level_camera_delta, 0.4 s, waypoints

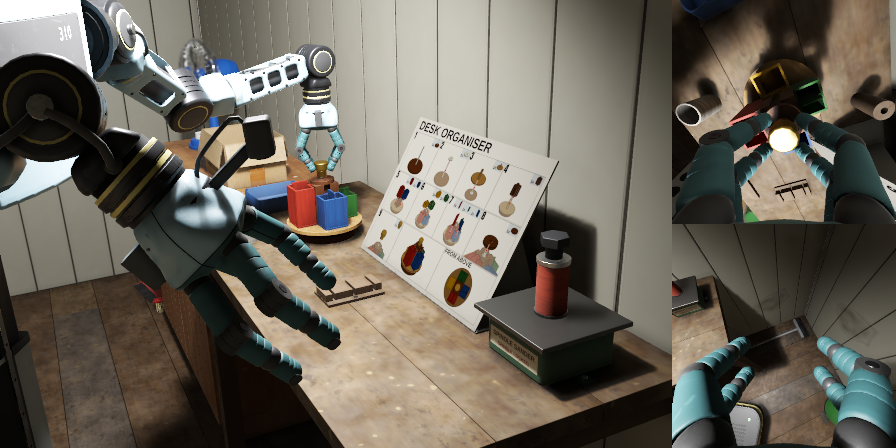R -36 237 454, 68 73 2, 3 0 -100, 69, tips 19 -42 131, 19 43 131, -19 42 131, -19 -42 131. L -54 402 1491, 0 100 0, 100 0 4, 24, tips 19 20 131, 19 -20 131, -19 -20 131, -19 20 131. Base. Camera 567, -2 34 94, 100 5 0

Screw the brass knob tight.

R500500500500500500501t500500500i500500500m500500500r500499500 L500500500500500500489t500494500i500505500m500505500r500495500 B500500500
